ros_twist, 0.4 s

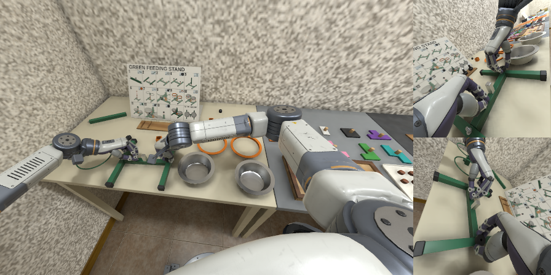R 524 9 893, 0 -2 -100, 84 54 -1, 19, tips 15 28 124, 24 61 125, 6 63 126, -10 42 57, -22 41 51. L 581 146 888, -16 -38 -91, -38 87 -29, 0, tips 15 -44 123, 24 -50 125, 6 -50 123, -10 -43 56, -22 -42 51. Base. Head -20 46. Camera 124 -28 1404, 65 -23 -72, -34 -94 0

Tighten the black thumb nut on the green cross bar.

right_twist: {linear: {x: 0.003, y: -0.003, z: 0.001}, angular: {x: 0.00, y: -0.06, z: -1.97}}
right_gripper: {position: 0.005}
right_thumb: {thumb_x: 0.000, thumb_y: 0.000, thumb_z: 0.000}
right_index: {index_x: 0.000, index_y: 0.000, index_z: 0.000}
right_middle: {middle_x: 0.000, middle_y: 0.000, middle_z: 0.000}
right_ring: {ring_x: -0.002, ring_y: 0.002, ring_z: -0.001}
right_little: {little_x: 0.000, little_y: 0.000, little_z: 0.000}
left_twist: {linear: {x: 0.000, y: 0.000, z: 0.000}, angular: {x: 0.00, y: 0.00, z: 0.00}}
left_gripper: {position: 0.000}
left_thumb: {thumb_x: 0.000, thumb_y: 0.000, thumb_z: 0.000}
left_index: {index_x: 0.000, index_y: 0.000, index_z: 0.000}
left_middle: {middle_x: 0.000, middle_y: 0.000, middle_z: 0.000}
left_ring: {ring_x: 0.000, ring_y: 0.000, ring_z: 0.000}
left_little: {little_x: 0.000, little_y: 0.000, little_z: 0.000}
cmd_vel: {linear: {x: 0.000, y: 0.000}, angular: {z: 0.000}}
head: {pan: 0.00, tilt: 0.00}
